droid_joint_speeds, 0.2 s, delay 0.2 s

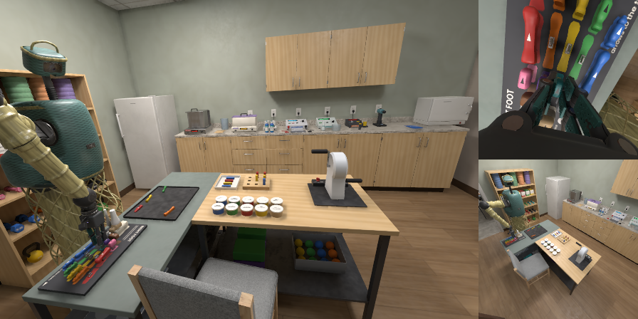R joints 123 39 1 128 63 24 -3, 479 -376 62, 1 -1 -100, -100 2 -1, 15. Torso joints 762. Base. Camera 1313 -1060 712, -16 93 -33, 99 15 -6

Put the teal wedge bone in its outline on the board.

[-0.04, 0.01, 0.03, -0.02, -0.03, 0.01, 0.02, 0.94, 0.000, 0.000, 0.000, 0.00]
